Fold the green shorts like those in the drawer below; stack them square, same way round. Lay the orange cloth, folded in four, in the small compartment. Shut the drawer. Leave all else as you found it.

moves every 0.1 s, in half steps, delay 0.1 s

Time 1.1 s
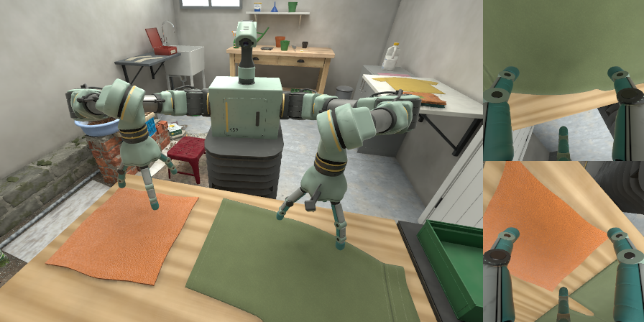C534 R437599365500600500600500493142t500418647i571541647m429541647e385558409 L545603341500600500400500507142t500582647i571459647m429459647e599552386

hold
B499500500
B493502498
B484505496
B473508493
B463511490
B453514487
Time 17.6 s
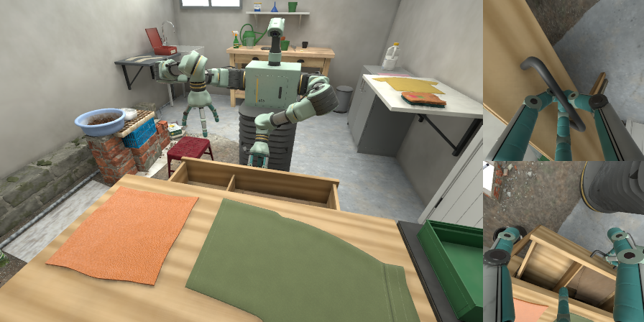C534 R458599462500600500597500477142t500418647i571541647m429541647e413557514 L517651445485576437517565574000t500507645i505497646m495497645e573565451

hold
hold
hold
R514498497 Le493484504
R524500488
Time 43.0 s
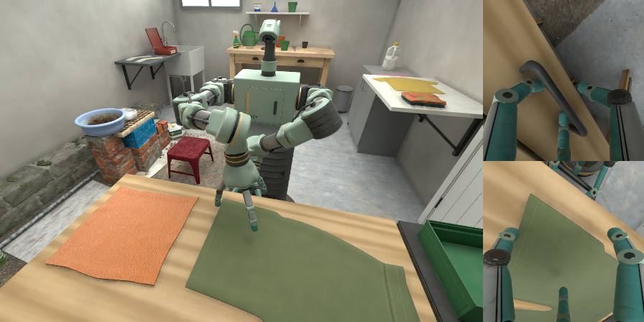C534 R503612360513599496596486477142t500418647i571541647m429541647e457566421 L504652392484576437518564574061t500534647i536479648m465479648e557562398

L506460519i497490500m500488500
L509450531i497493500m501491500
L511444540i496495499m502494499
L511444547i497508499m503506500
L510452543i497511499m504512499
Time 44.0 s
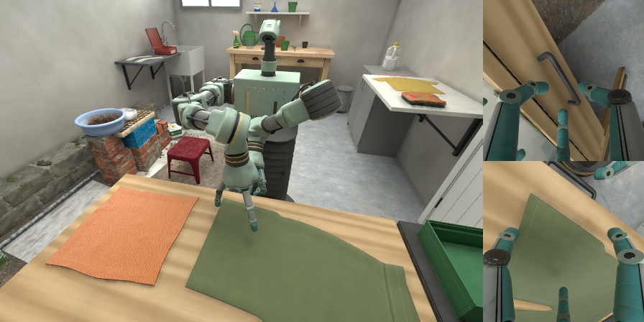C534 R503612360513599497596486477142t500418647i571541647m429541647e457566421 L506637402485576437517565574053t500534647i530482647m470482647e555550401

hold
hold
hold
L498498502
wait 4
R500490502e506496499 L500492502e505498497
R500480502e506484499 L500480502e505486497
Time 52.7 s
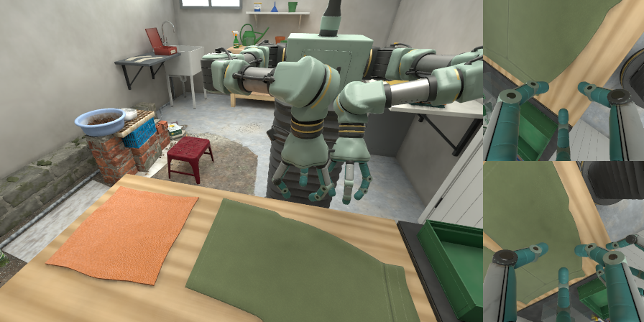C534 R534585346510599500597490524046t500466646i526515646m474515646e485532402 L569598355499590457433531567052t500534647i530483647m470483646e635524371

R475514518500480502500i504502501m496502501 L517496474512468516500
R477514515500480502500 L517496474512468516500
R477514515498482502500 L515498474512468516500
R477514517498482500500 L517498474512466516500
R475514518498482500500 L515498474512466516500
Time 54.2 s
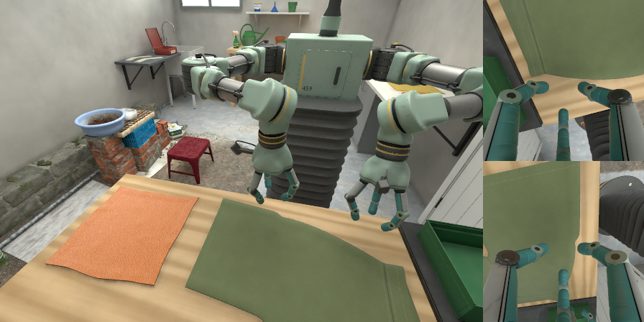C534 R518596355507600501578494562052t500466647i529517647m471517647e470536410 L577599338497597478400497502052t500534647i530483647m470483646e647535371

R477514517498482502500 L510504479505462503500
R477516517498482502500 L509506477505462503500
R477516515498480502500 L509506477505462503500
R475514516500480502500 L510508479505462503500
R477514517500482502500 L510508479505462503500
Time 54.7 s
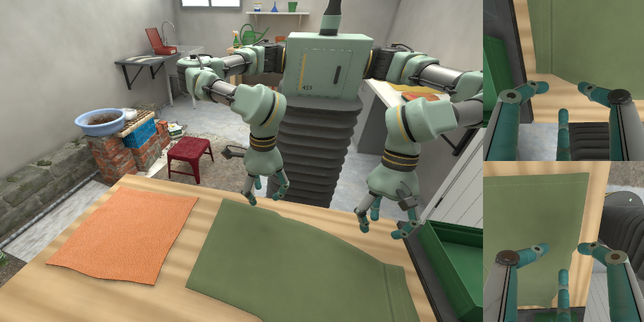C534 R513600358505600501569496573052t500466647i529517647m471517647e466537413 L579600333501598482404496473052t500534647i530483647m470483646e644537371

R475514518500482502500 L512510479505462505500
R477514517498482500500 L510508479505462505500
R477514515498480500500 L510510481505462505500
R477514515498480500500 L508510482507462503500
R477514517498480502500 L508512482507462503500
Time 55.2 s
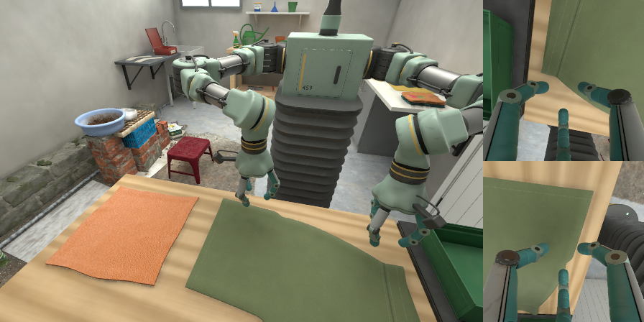C534 R508603362504600501558497582052t500466647i529517647m471517647e462538417 L582603328502599486416494447052t500534647i530483647m470483646e642540371

R477514517498482502500 L508512480505464503500
R475514516498482502500 L510512479505462503500
R477514515498482502500 L510514481505462505500
R477514515498482502500 L508514482505462505500
R477514517500482502500 L506516482505462505500
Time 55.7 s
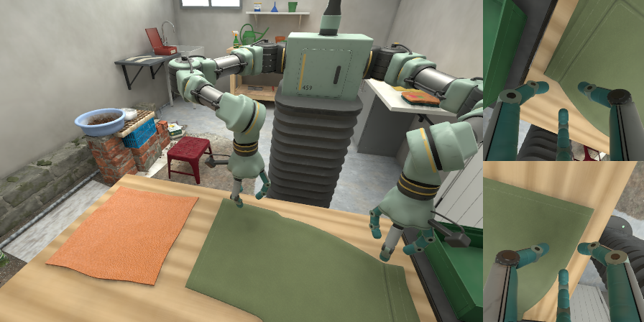C534 R502607365502600501546498589052t500466647i529517647m471517647e458539420 L583606324502600492434495425052t500534647i530483647m470483646e639543370

R477514517500480502500 L506514482505462503500
R477514517500480502500 L508514482505462503500
R477514517498480500500 L507514484505462503500
R477514515498482500500 L507516484505462503500
R477512515498482500500 L505514485505464503500
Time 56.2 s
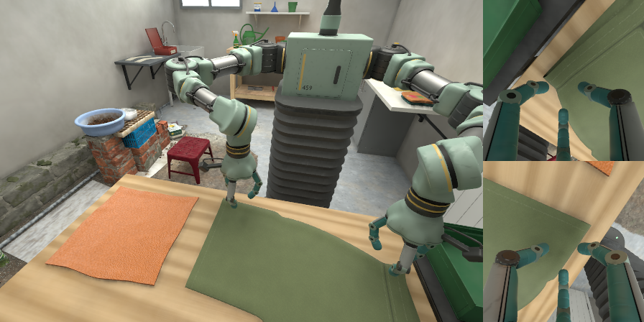C534 R497611368501600500532499595052t500466647i529517647m471517647e455540424 L584610320502600497458498409052t500534647i530483647m470483646e635546370

R479512515498484502500 L505514487505468503500
R485510514498486502500 L504510489505474503500
R488506511498490502500 L505508493503480503500
R493502506 L503504497502486502500
L502500502
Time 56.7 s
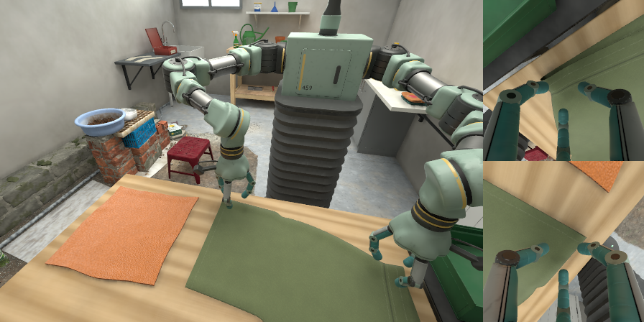C534 R493613370500600500523500597052t500466647i529517647m471517647e452540426 L585613317500600500476500403052t500534647i530483647m470483646e632548370

L503498503500498500500
hold
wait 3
R502498502
R502498500 L503496503
hold
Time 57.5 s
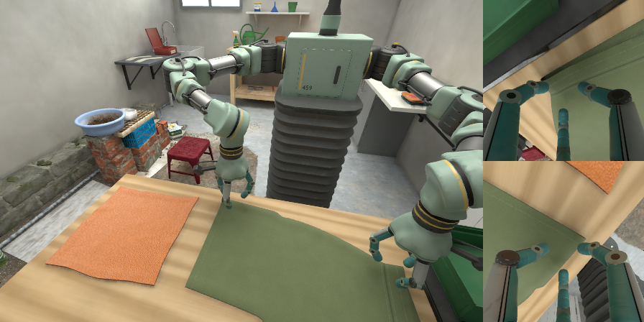C534 R493613370500600500523500597052t500466647i529517647m471517647e453541426 L585613317500600500477500403052t500534647i530483647m470483646e632548370

R502498500
hold
hold
R503506503 L501506504
R503514505 L499514506
R504522507 L498522509
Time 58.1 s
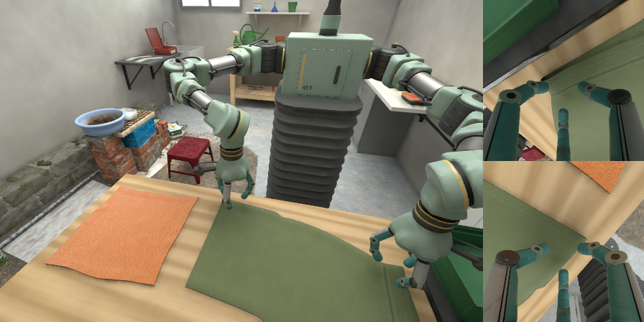C534 R494614370500600500523500597052t500466647i529517647m471517647e453541426 L585614317500600500477500403052t500534647i530483647m470483646e632549370

R504524507 L498522511
R504524507 L498522511
R503524505502498500500 L500520508
R503514503 L499514506
R503506503
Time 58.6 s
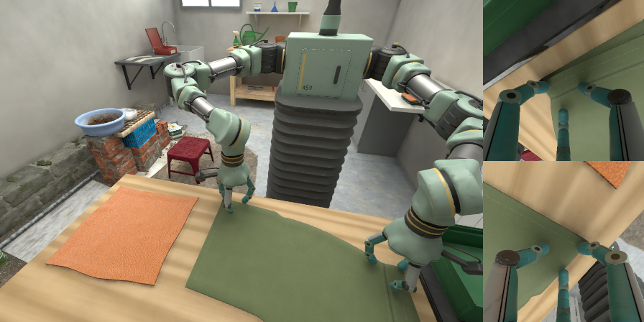C534 R494620371500600501523499597052t500466647i529517647m471517647e453545426 L584619318500600500477500403052t500534647i530483647m470483646e632552371

hold
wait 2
R500498502
R500500502 L503500503
R500502502 L503502503
R502504502 L503504503
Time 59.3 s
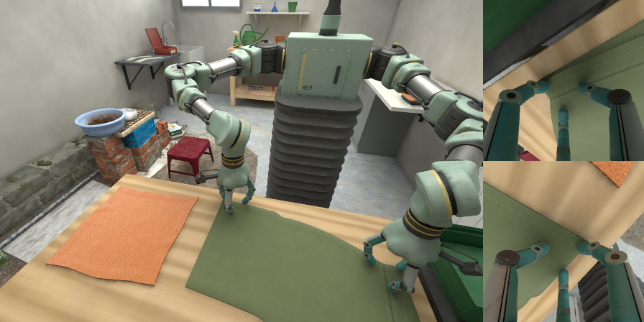C534 R494620371500600501523499597052t500466647i529517647m471517647e453545426 L584620318500600500477500403052t500534647i530483647m470483646e632552371

R502506502 L500504502
R502506502 L500506502
R500506502 L500506502
R500506502 L501506504
L501506504
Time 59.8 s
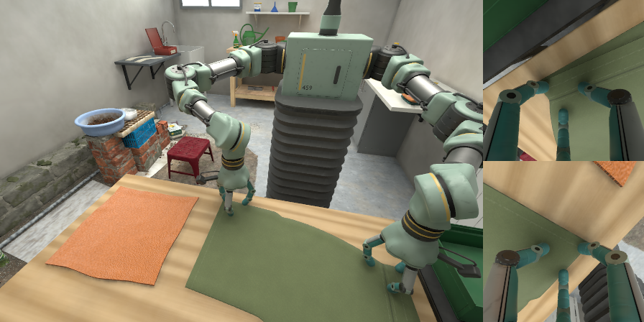C534 R494622371500600500523500597052t500466647i529517647m471517647e453546426 L584621318500600500477500403052t500534647i530483647m470483646e631553371

R500504502500500500500
L500504502i499500500
hold
hold
Rt500504500i497498500m503498500 Lt500496500i496502500m503502500
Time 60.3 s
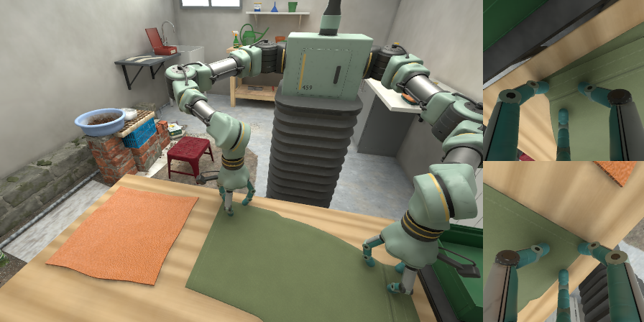C534 R494622371500600500523500597052t500466646i529517647m471517647e453546426 L584621318500600500477500403052t500534647i530483646m470483646e631553371

Rt500505500i496497500m504497500 Lt500495500m504502500
hold
Rt500505500i496498500m504497500 Lt500495500i496502500m504502500
R501502504t500505500i496498500m505498500 Lt500495500i496502500m504503500
Rt500505500i496498500m505498500 Lt500495500i497502500m504503500
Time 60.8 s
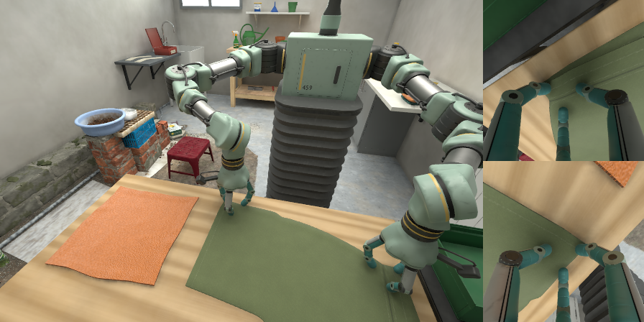C534 R494622370500600500523500597041t500471647i525514646m475514647e453546426 L584621318500600500477500403043t500529647i525485646m475485647e631553371

Rt500505500i496498500m505498500 Lt500494500i497502500m504503500
R501504506t500505500i496498500m505497500 Lt500494499i497502500m504503500
Rt500506500i496497500m505497500 Lt500494499i497502500m504503500
Ri496497500m505497499 Lt500494500i497502501m505503500
Rt500506499i496497500m506497499 Lt500495500i497502500m505502500
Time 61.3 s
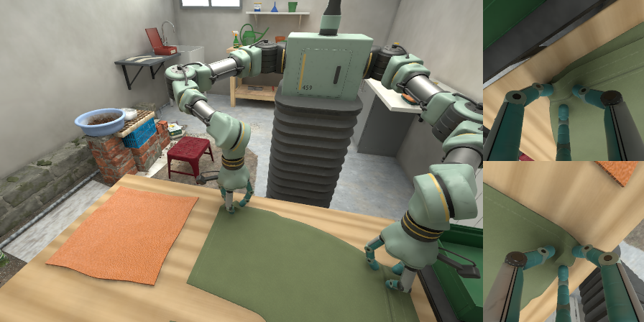C534 R494621370500600499523500597030t500477647i519511646m480511647e453546426 L584621318500600500477500403032t500523647i522487646m479488647e631553371

Rt500506499i496498500 Lt500495500i496502500m505503500
Rt500506500i496498500m505498500 Lt500494500i496503500m505503500
Rt500505500i496498500m505498500 Lt500494500i496503500m505503500
R501504504t500505500i496498500m505498500 Lt500494499i496503500m506503499
Rt500506499i496497500m506497499 Lt500493499i495502500m507504499
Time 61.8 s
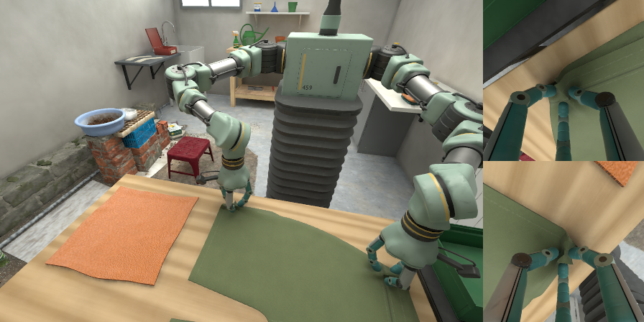C534 R494621370500600499523500597018t500483647i514508647m484508647e453546426 L584621318500600500477500403021t500517647i518490647m484491648e631553371

Rt500506499i496497500m506497499 Lt500493499i495502500m507504499
Rt500506500i496497500 Li495502500m502501499
Rt500501500i495497500m506497500 L505504503t500494500i495503500
Ri495497500 L505504503t500499499i494503499
Rt500499499i494497499m503499499 Li494503499
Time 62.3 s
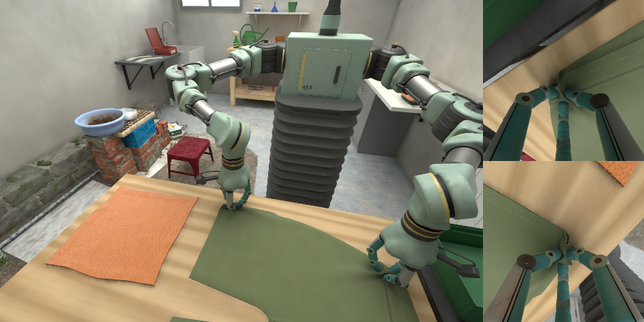C534 R495621370500600500523500597011t500486647i511506648m487506648e453546426 L584621318500600500477500403014t500512648i514492647m484491648e631553371

R499504504t500503499i497499498m504499498 Li494503499
Rt500515493i483491489m519491489
Rt500526485i470483475m532483475 Lt500488494i485508491m517510491
Rt500532477i463479463m540479463 Lt500476486i473516478m530517478
Lt500469478i465520465m538522465
R499504504t500530479i463479464m537480464 Lm535521467
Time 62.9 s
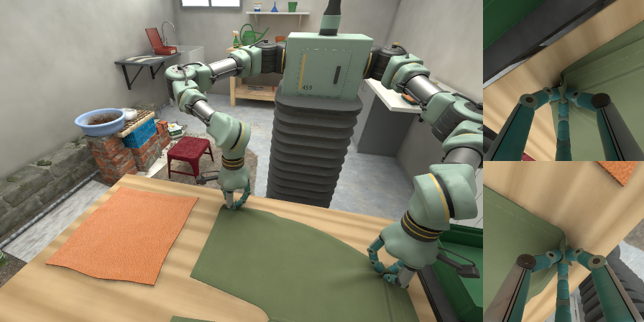C534 R495621370500600500523500597005t500489646i509505646m490504646e453546426 L584621318500600500477500403007t500510646i509494646m489493646e631553371

L505504503i466520467
Lm534520468
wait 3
R502496510 L507498511
R504490518 L507492521
R508478527 L509486533
R512468534500502502500 L509478541
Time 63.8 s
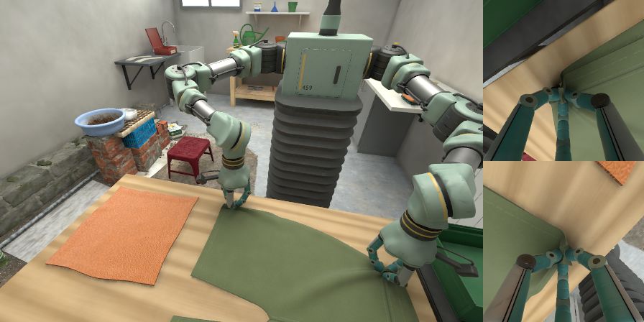C534 R495621372500600500523500597005t500490645i509505647m491504646e453545427 L584621320500600500477500403006t500510645i509494645m489493645e634553371

R516460542 L511474549m534520469
R517460547m536480465 L510474555
R515462550 L511478559
R515464550 L509480559
R515466550 L511482559
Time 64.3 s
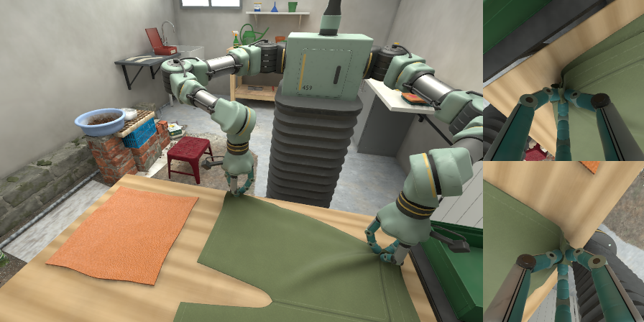C534 R498614380499600500523500597005t500490645i509505647m491504646e449541430 L586617330500600500477500403006t500510645i509494645m489493645e644552372

R515466550 L511482559
R516468552 L511482559
R514468554 L513482559
R515468556 L514484560
R515470556 L514486560
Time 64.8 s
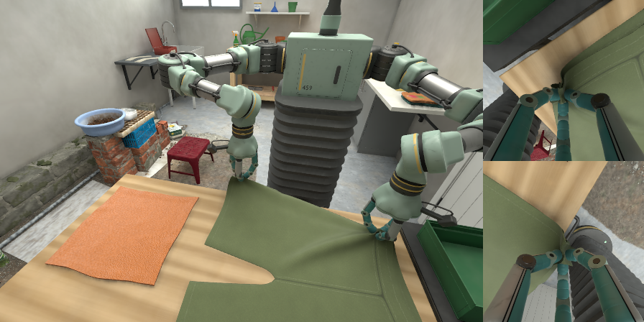C534 R501607391499600500523500597005t500490645i509505647m491504646e446538435 L588613343500600500477500403006t500510645i509494645m489493645e653551374

R515472556 L514488560
R513474557 L514488560
R513474559 L516488560
R514476560 L516488560
R514478562 L518490562
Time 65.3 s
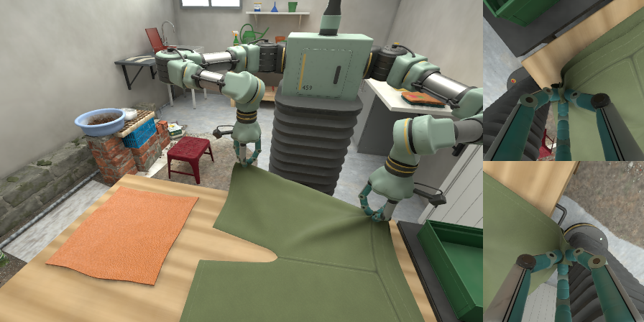C534 R504602403499600500523500597005t500490645i509505647m491504646e443536439 L591611355500600500477500403006t500510645i509494645m489493645e659551376

R514480562 L518492562e521510510
R512482561 L518494560
R513486557 L517494556
R509488547 L515496546
R506490538 L510496537
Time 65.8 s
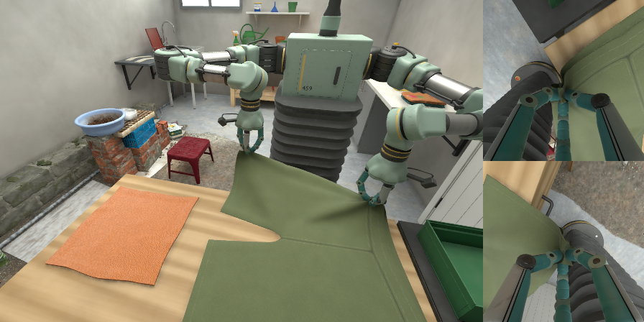C534 R506598415499600500523500597005t500490645i509505647m491504646e442535442 L595610368500600500477500403006t500510645i509494645m489493645e665552378

R503494524 L507498523
hold
hold
hold
hold
hold
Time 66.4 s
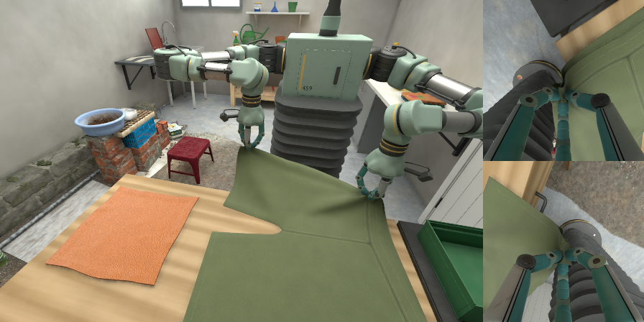C534 R507598419500600500523500597005t500490645i509505647m491504646e441535442 L596610371500600500477500403006t500510645i509494645m489493645e666552379

hold
R502496502
R501486494 L500494500
R499474486 L500490498
R496460472 L499484496
R494450462 L499480494500498498500
R492442455500498498500 L500476492
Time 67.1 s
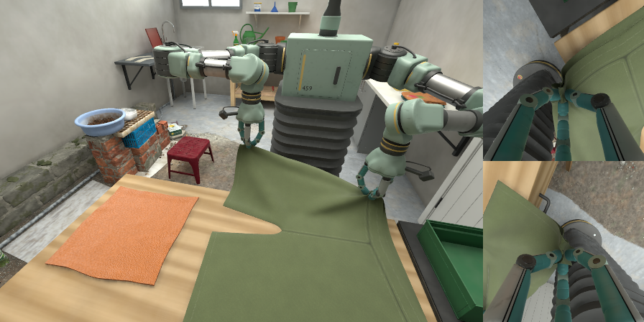C534 R506592415500600500523500597005t500490645i509505647m491504646e442532442 L596608370500600500477500403006t500510645i509494645m489493645e665551379

R490438449 L500476490
R489436443 L499474488
R489438441 L499476488500498500500
R490442439 L499476486
R488446439498498500500 L499478486
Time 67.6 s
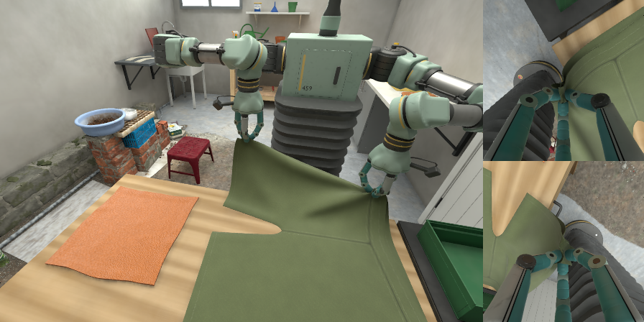C534 R504580403501600500522499597005t500490645i509505647m491504646e444524440 L595604367501600500478500402006t500510645i509494645m489493645e664548378

R488448437 L499478486498498500500
R487450435 L499478486
R486452431500498500500 L499478486
R486454431 L500478484500498500500
R487458433 L500480484
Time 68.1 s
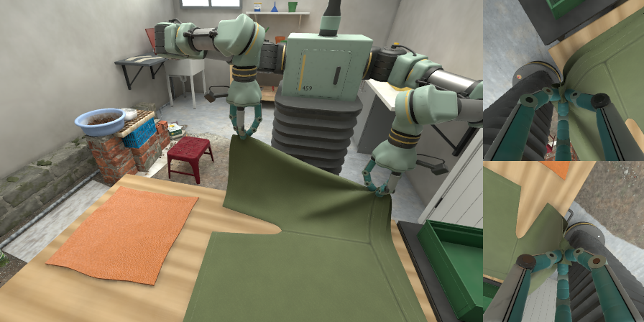C534 R501570388501600501521499598005t500490645i509505647m491504646e449517435 L595599364501600499479500402006t500510645i509494645m489493645e663545377

R488462437 L500482484
R490470447 L499486488
R491476459 L500488492
R495484477 L501492496
hold
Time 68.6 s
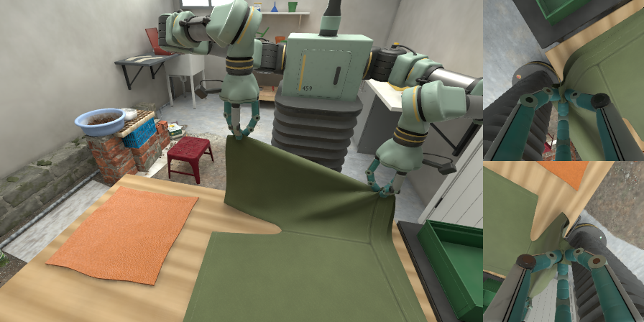C534 R498564376501600501521499598005t500490645i509505647m491504646e453513430 L594597360501600500480500402006t500510645i509494645m489493645e662543376

R500496500
hold
hold
hold
hold
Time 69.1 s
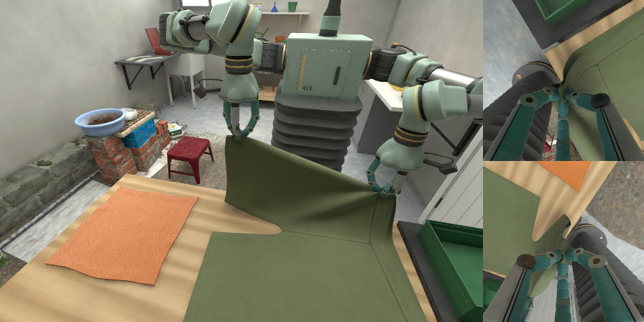C534 R498564376501600500521500598005t500490645i509505647m491504646e453513430 L594597360501600500480500402006t500510645i509494645m489493645e662543376

hold
hold
hold
hold
B504500500
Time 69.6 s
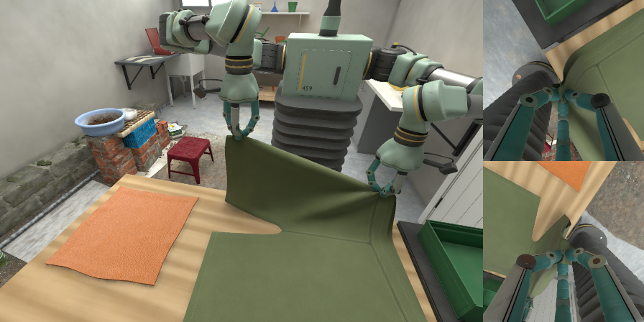C534 R498564376501600500521500598005t500490645i509505647m491504646e453513430 L594597360501600500480500402006t500510645i509494645m489493645e662543376

B512500500
B524501500
B534501500
B542501500
B547501501
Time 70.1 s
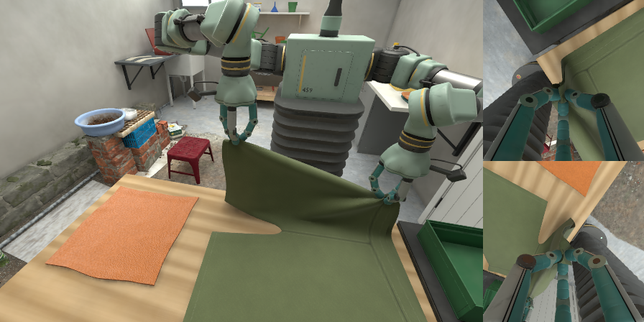C534 R496564364501600500521500598005t500490645i509505647m491504646e451513418 L592597348501600500480500402006t500510645i509494645m489493645e660543364

B550501501
B550501500
B547501500
B542501500
B534501500
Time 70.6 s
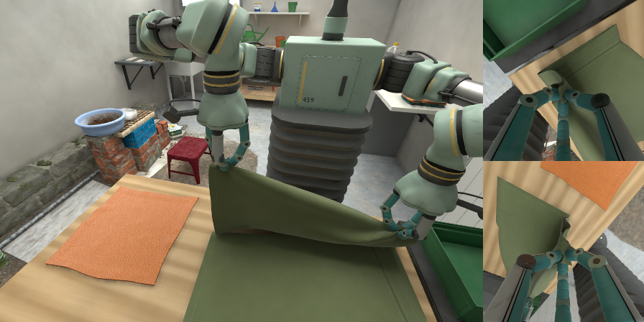C534 R491564340501600500520499598005t500490645i509505647m491504646e446513395 L587597324501600500480500402006t500510645i509494645m489493645e655543341

B525500500
B514500500
hold
hold
hold
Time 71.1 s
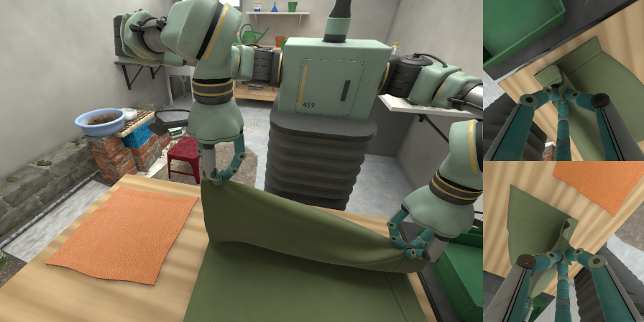C534 R490564334501600500520500598005t500490645i509505647m491504646e444513388 L586597318501600500480500402006t500510645i509494645m489493645e654543334

hold
L499502496
hold
hold
hold
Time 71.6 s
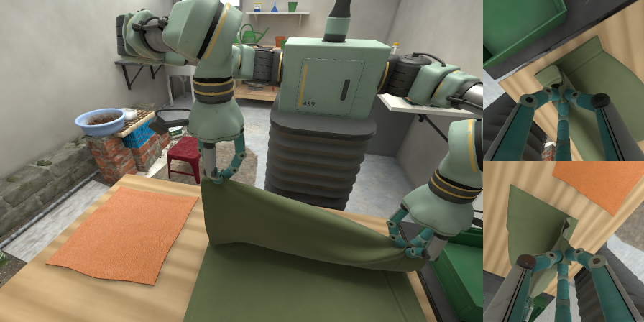C534 R490564333501600500520499598005t500490645i509505647m491504646e445513388 L586597318501600500480500402006t500510645i509494645m489493645e654543334

hold
hold
hold
hold
L500498502
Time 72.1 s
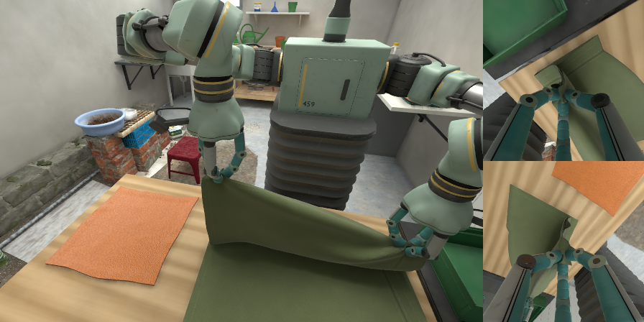C534 R490564334501600500520500598005t500490645i509505647m491504646e445513388 L586597318501600500480500402006t500510645i509494645m489493645e654543334

hold
hold
hold
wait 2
R498504492 L502502498502500500500
R497510478 L501508494504498499500
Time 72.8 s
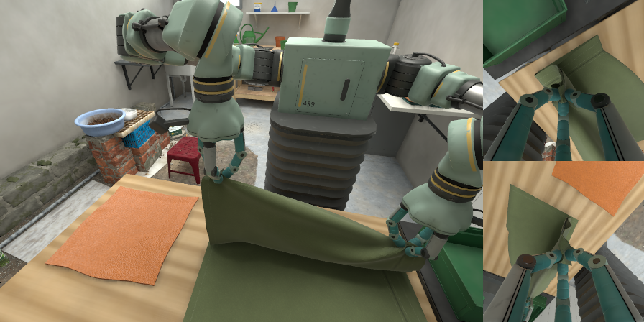C534 R490564334501600500520500598005t500490645i509505647m491504646e445513388 L586597318501600500480500402006t500510645i509494645m489493645e654543334

R494522462500498500500 L499516488506498499500
R491530451 L498520484508498498500
R489538443500496500500 L498524480510498498500
R488544439498496502500 L498524480512496497500
R488546439498496502500 L498526480512496497500
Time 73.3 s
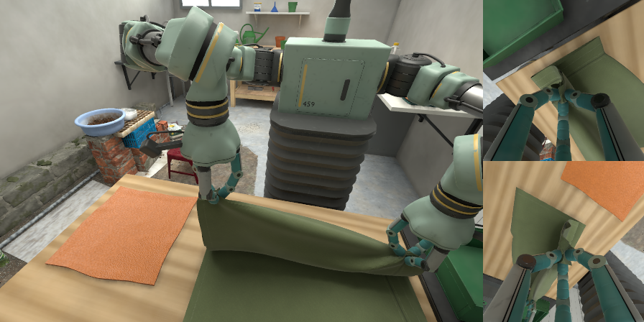C534 R488571323501600501519499598005t500490645i509505647m491504646e449516382 L585602315502600507482507402006t500510645i509494645m489493645e651545333

R489550441 L496524482512496497500
R490552445498498500500 L496524484512498497500
R491554449498498500500 L497522486512498497500
R491556453 L499520488514500497500
R492558455 L500520490514500497500
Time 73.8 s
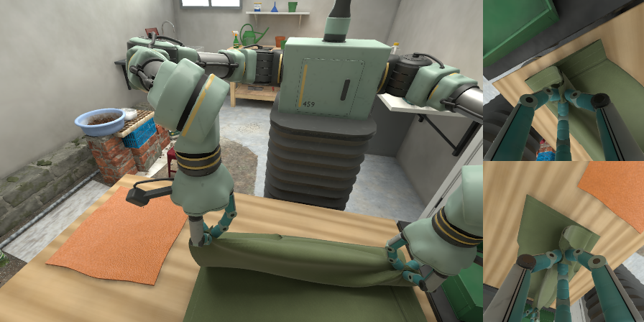C534 R485583310500600500517500599005t500490645i509505647m491504646e455523374 L584607311504599516484517403006t500510645i509494645m489493645e646547332

R492562457 L500520490514500497500
R492564457 L498520490512500497500
R493568461 L500518492512500497500
R494568462 L498516492512500497500
R494568466 L501516494514500497500
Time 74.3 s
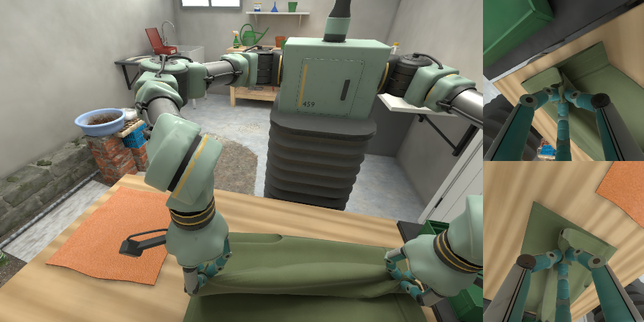C534 R484598301500600500517500599005t500490645i509505647m491504646e461532368 L584612309506596526485527405006t500510645i509494645m489493645e641549330

R495564470 L499514496512500497500
R497554478 L500510498510500498500
R497542486 L500506500508500498500
R499522494 L502502502
hold
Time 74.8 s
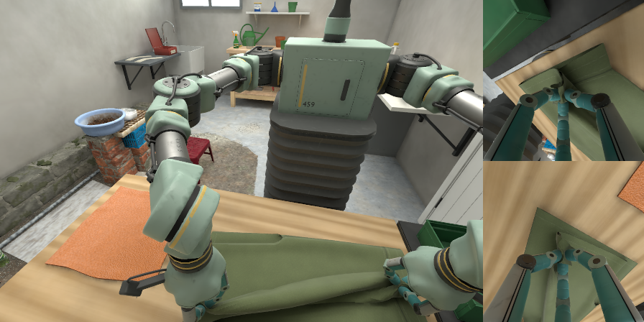C534 R483609295500600500517500599005t500490645i509505647m491504646e467540364 L584614308507594533485534407006t500510645i509494645m489493645e636549330

hold
hold
R501502504500500500500 L501500504502500498500
R501508506502500500500 L501502506505500497500
R502516510504500499500 L500506508509500496500
R501522514504500499500 L502508510512500497500
